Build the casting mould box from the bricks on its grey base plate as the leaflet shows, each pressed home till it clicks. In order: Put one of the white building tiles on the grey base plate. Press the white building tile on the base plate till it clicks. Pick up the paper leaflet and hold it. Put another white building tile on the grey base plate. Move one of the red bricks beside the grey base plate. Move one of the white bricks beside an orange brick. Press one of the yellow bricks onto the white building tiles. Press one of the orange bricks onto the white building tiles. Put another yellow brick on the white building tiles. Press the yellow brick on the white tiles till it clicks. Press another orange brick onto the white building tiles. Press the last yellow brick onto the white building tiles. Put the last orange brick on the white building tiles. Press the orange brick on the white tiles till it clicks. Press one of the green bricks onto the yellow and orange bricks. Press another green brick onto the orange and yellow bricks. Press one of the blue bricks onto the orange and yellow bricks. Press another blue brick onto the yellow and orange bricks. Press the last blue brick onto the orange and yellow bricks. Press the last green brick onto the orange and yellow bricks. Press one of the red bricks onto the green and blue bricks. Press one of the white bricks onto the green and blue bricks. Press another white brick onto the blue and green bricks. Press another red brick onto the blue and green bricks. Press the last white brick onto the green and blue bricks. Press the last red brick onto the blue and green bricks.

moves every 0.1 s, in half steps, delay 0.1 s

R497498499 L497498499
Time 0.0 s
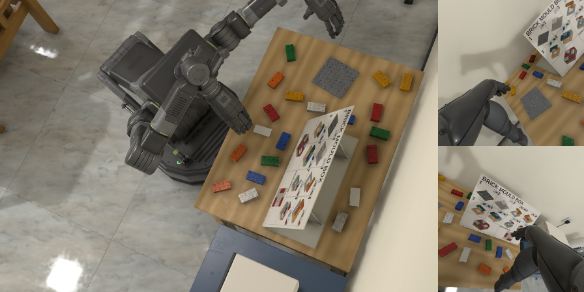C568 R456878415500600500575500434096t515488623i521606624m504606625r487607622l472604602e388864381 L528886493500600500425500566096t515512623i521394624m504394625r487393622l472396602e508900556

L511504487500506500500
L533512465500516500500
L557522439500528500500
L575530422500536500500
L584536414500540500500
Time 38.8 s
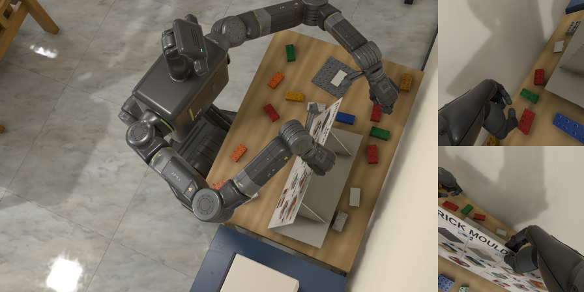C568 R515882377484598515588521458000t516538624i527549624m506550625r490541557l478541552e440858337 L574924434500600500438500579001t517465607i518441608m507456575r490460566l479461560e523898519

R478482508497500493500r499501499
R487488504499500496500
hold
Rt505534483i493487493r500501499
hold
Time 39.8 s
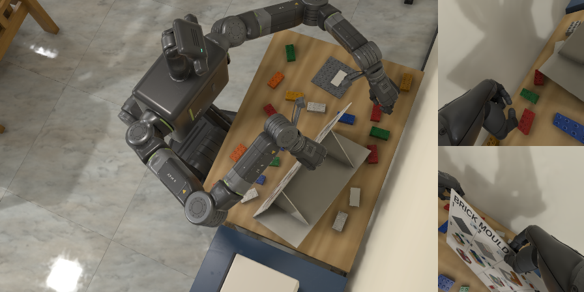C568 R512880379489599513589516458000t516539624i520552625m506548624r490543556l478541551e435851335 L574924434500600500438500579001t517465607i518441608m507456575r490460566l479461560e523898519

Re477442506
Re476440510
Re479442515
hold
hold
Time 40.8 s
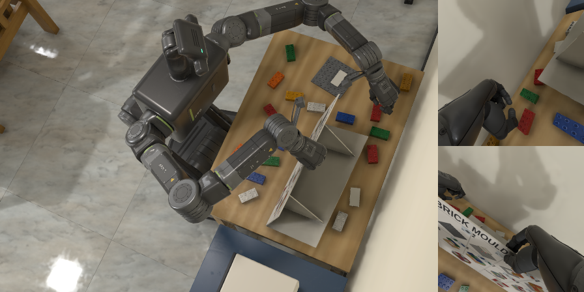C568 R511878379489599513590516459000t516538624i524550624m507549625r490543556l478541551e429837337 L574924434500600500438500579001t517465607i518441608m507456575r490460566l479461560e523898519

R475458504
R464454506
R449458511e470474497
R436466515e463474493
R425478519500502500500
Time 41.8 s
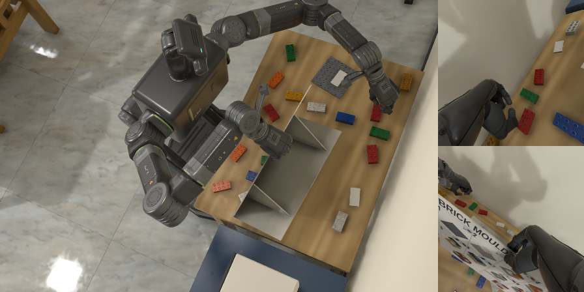C568 R484866385490599513588515456000t516538624i522551624m507549625r490543556l478541551e411829332 L574924434500600500438500579001t517465607i518441608m507456575r490460566l479461560e523898519

R421496510502512500500e452484496
R423496509502512502500
R422496502500512502500t502532484m498483489
R423496497500514502500
R426496485500516500500
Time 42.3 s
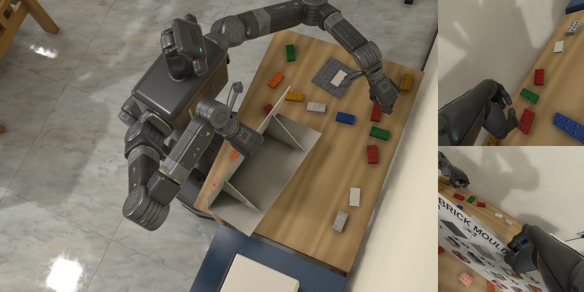C568 R465866386491599514583515447000t515538624i522551624m506549625r490543556l478541551e398826330 L574924434500600500438500579001t517465607i518441608m507456575r490460566l479461560e523898519

R428496473500516500500
R432498460500514502500
R437496452500514502500
R442496447500514502500
R447496442500514500500e427534487
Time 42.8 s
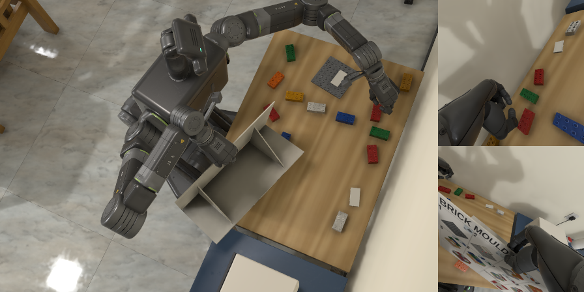C568 R448866377493599515575515436000t515538624i522551624m505549625r490543556l478541551e381832325 L574924434500600500438500579001t517465607i518441608m507456575r490460566l479461560e523898518

R452498441500512500500
R454498439500510500500
R457498435500508502500
R461496436500506502500
R466496439500504500500t501532484
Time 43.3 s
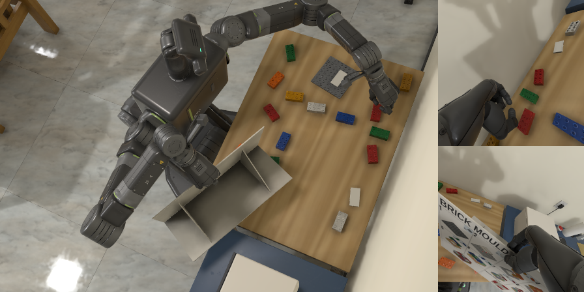C568 R437866361494598517569516429000t515538624i522551624m505549625r490543556l478541551e365844323 L574924434500600500438500579001t517465607i518441608m507456575r490460566l479461560e523898518

R471498446500504500500
R477498457
R480496464
R486496473
R489496482
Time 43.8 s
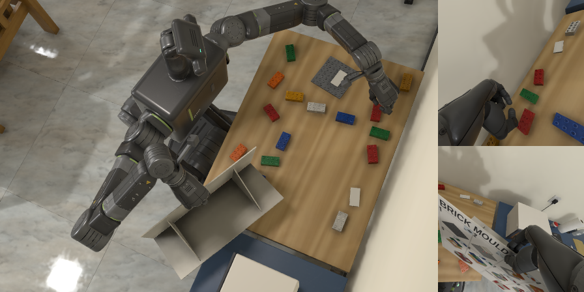C568 R431866349495598517567516428000t515538624i522551624m505549625r490543556l478541551e356852323 L574924434500600500438500579001t517465607i518441608m507456575r490460566l479461560e523898518

R494496491
R496496497498500500500
hold
hold
hold
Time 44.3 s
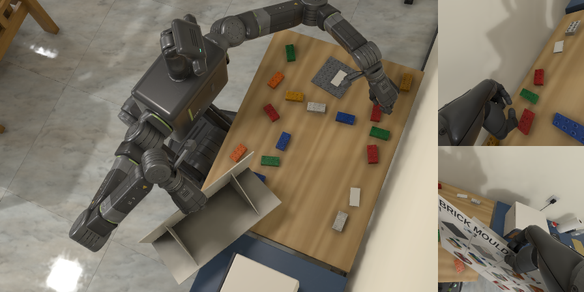C568 R430866347495599516567515428000t515538624i522551624m505549625r490543556l478541551e356853323 L574924434500600500438500579001t517465607i518441608m507456575r490460566l479461560e523898518

hold
R502498502
hold
hold
Rt500531484
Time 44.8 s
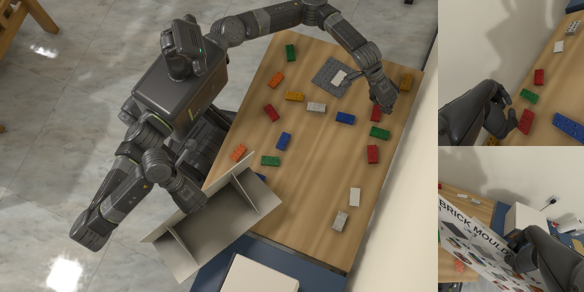C568 R430866347495599516567515428000t515538624i522551624m505549625r490543556l478541551e356852323 L574924434500600500438500579001t517465607i518441608m507456575r490460566l479461560e523898518

R498496502
hold
L494502487500496500500t500506501i499494500
L483508458500488500500t500511500i499489499
L472516426500478500500t499515501i498485499
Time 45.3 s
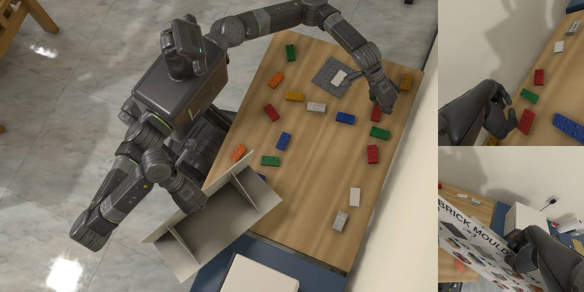C568 R430866347495599516567515428000t515538624i522551624m505549625r490543556l478541551e356852323 L573925432500600500437500577006t517468607i518438608m507456575r490460566l479461560e524899516

L465522402500470500500t499510499
L459526389500466500500t499507499i499494500
L457526387500466498500
L459526389500466498500
L459526389500466500500
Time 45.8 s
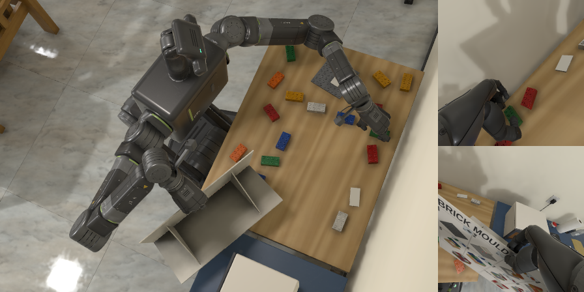C568 R430866347495599516567515428000t515538624i522551624m505549625r490543556l478541551e356852323 L564931405500600500418500557026t516482606i516424608m507456575r490460566l479461560e526908490

L460526391500466500500
L458526391500466498500
L458526391500466498500e469500377
L458526391500466498500
L464522404498470500500
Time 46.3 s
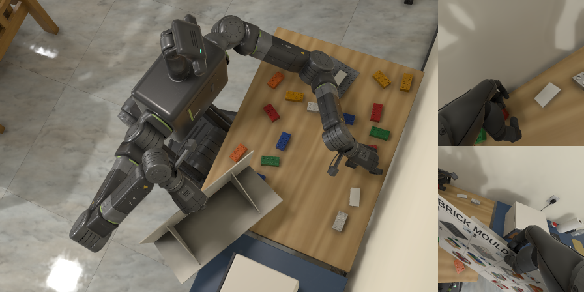C568 R430866347495599516567515428000t515538624i522551624m505549625r490543556l478541551e356852323 L555939377500600501405499530027t516482606i516424608m507456575r490460566l479461560e520909457

L471516426498476500500
L482510454498484498500
hold
L498500500
hold
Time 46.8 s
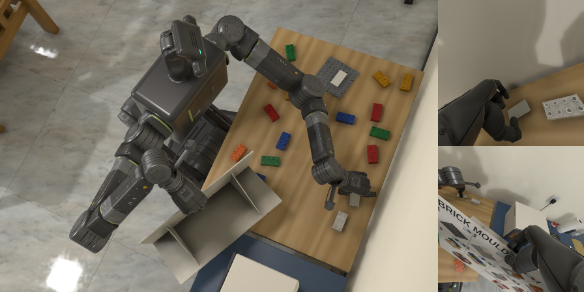C568 R430866347495599516567515428000t515538624i522551624m505549625r490543556l478541551e356852323 L550942362500600500401500515027t516482606i516424608m507456575r490460566l479461560e514908444

hold
L500498502
hold
L502498502
L501500504
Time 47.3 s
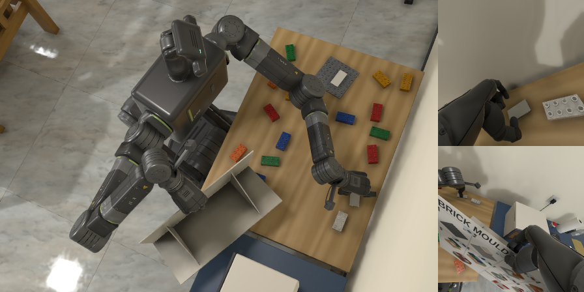C568 R430866347495599516567515428000t515538624i522551624m505549625r490543556l478541551e356852323 L550942362501600500401501516027t516482606i516424608m507456575r490460566l479461560e514908444

hold
hold
Rt499531485m499483488
hold
L502500502
L501516504500500502500
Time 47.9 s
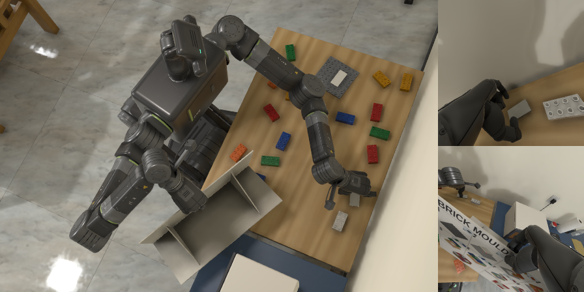C568 R430866347495599516567515428000t514538624i522550624m506549624r490543556l478541551e356852323 L550942363501600500401501516027t516482606i516424608m507456575r490460566l479461560e514908445

L501532506
L499540506
L499534504
L498528502
L500520502
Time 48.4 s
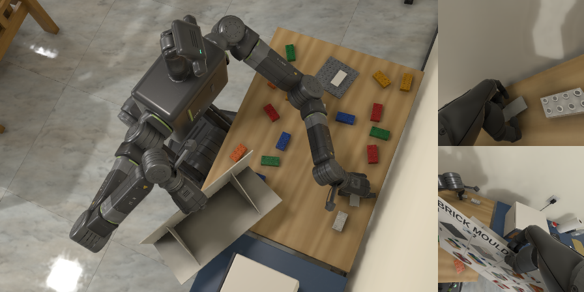C568 R430866347495599516567515428000t514538624i522550624m506549624r490543556l478541551e356852323 L550951363500600500401500516027t516482606i516424608m507456575r490460566l479461560e512912445

L499512504
L499506504
hold
hold
L499504504t500496500i500504501
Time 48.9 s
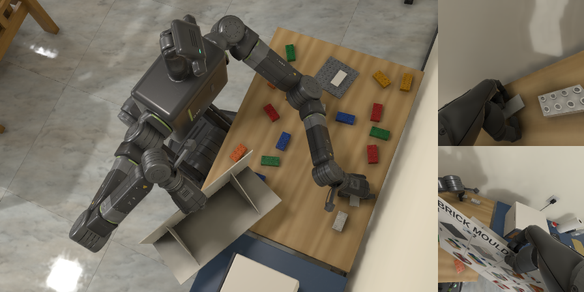C568 R430866347495599516567515428000t514538624i522550624m506549624r490543556l478541551e356852323 L550952363500600500401500516027t516482606i516425607m507456575r490460566l479461560e512912446

L499502504
Li501504501
Lt501498500i501504501
Lt501498500i501504501
Li500504500
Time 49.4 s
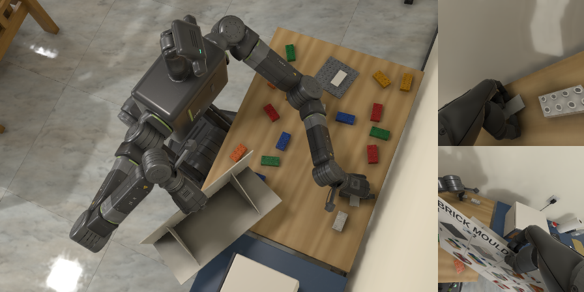C568 R430866347495599516567516428000t514538624i522550624m506549624r490543556l478541551e356852323 L550952363500600500401500516020t517478606i517430607m507456575r490460566l479461560e512912446

Lt500497500i500504500
Lt500497500i500504501
Lt500501500i500500501
Lt500498499i500502499m500500498r500500498l500500498
Lm500500497r500500497l500500497
Lt500496499i500504499m500500497r500500497
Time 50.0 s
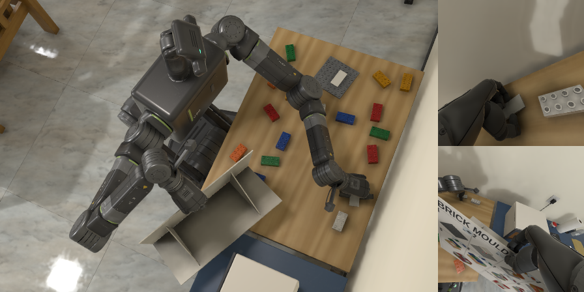C568 R430866347495599516567515428000t514538624i522550624m506549624r490543556l478541551e356852323 L550952363500600500401500516016t517476606i517433607m507456573r490460565l479461559e512912446

Lm500500497r500500497l501499497
Lm500500497r500500497
Lm500500497r500500497l501499498
Lm500500497r500500497l500500498
hold
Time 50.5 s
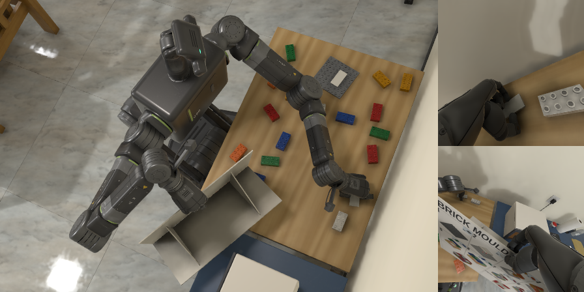C568 R430866347495599516567515428000t514538624i522550624m506549624r490543556l478541551e356852323 L550952363500600500401500516016t517475606i517432607m507456569r490460561l479460555e512912446

Lm500500497r500499498l500499498
Le491508494
Le481518493
Lm500499499r500499499
hold
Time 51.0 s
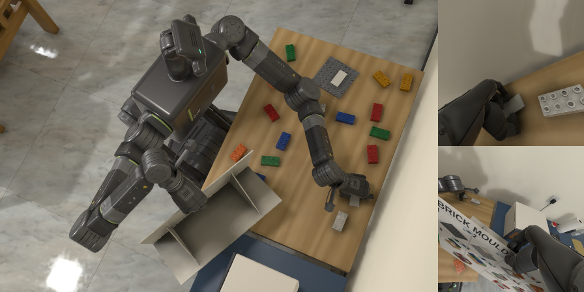C568 R430866347495599516567515428000t514538624i522550624m506549624r490543556l478541551e356852323 L550952363500600500401500516016t517475606i517432607m507456565r490459558l479459552e510915445

hold
L500494502
L500488502
L500482502
L499476504
L501464504
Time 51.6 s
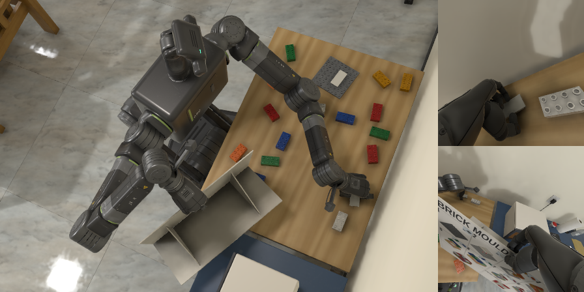C568 R430866347495599516567516428000t514538624i522550624m506549624r490543556l478541551e356852323 L550950363500600500401500516016t517475606i517432607m507455565r490458558l479459552e510914445

L500454510
L496456544500504500500
L493464586500510500500
L492480616500514500500
L491492628500516502500
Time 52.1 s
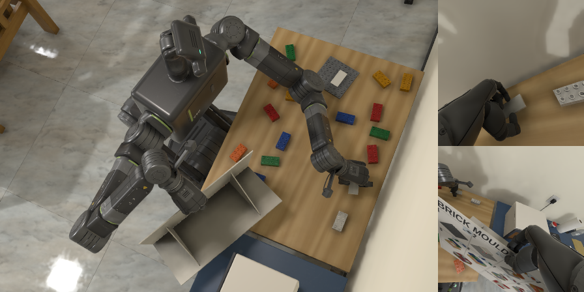C568 R430866347495599516567516428000t514538624i522550624m506549624r490543556l478541551e356852323 L549940377500600500402501521016t517475606i517432607m507455565r490458558l479459552e515917458

L491500632502518502500
L489500630502518500500
L489498630502516500500
L489498632502516502500
L489500632500516502500e494484647
